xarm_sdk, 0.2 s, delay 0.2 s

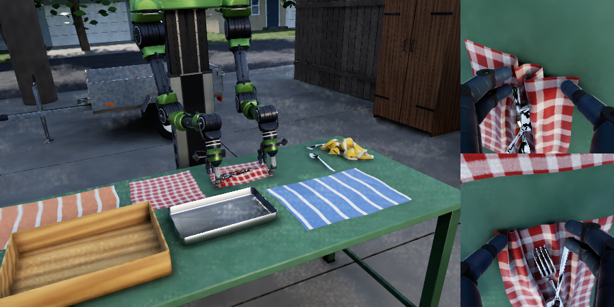R 551 -111 30, -29 2 -96, -96 6 29, 68, tips 0 -45 145, 12 40 147, -12 40 147. L 558 132 28, -30 1 -95, 95 -3 -30, 57, tips 0 37 145, 12 -38 146, -12 -38 147. Base. Camera 1787 -504 673, -86 33 -39, 38 93 -5
right.set_servo_cartesian([551.0, -111.2, 29.8, 163.3, 0.0, -93.7])
right.set_gripper_position(458)
right.move_thumb(0.0, -44.7, 145.4)
right.move_index(11.5, 40.4, 146.8)
right.move_middle(-11.5, 40.2, 146.9)
left.set_servo_cartesian([557.9, 132.1, 27.8, -162.4, -0.2, 88.4])
left.set_gripper_position(387)
left.move_thumb(0.0, 37.0, 145.2)
left.move_index(11.5, -37.5, 146.5)
left.move_middle(-11.5, -37.5, 146.8)
base.move(0.0, 0.0, 0.0)

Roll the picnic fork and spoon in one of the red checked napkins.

right.set_servo_cartesian([552.9, -112.2, 24.8, 162.1, -0.1, -93.7])
right.set_gripper_position(482)
right.move_thumb(0.0, -48.7, 146.4)
right.move_index(11.5, 40.2, 146.6)
right.move_middle(-11.5, 40.0, 147.0)
left.set_servo_cartesian([561.2, 131.7, 25.5, -162.2, 0.0, 88.7])
left.set_gripper_position(438)
left.move_thumb(0.0, 44.0, 145.2)
left.move_index(11.5, -37.8, 147.1)
left.move_middle(-11.5, -38.2, 146.8)
